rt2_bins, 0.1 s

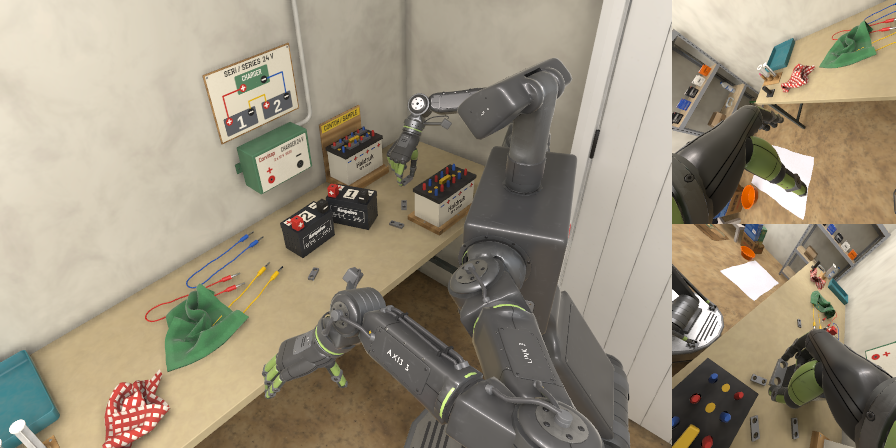R 382 -430 184, -1 0 -100, 30 95 0, 28, tips 15 17 124, 15 75 126, 6 45 64, -10 41 58, -22 41 52. L 298 399 305, -1 1 -100, -96 -29 1, 96, tips 15 12 123, 21 -106 124, 4 -106 125, -13 -107 122, -28 -104 102. Base. Camera -21 816 1040, 37 -70 -61, -91 -40 -10

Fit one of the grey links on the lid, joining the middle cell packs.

0 115 111 127 129 127 122 220 128 128 128 128 128 128 128 128 128 128 128 128 128 128 128 128 128 128 128 128 128 0 128 128 128 128 128 128 128 128 128 128 128 128 128 128 128 128 128 128
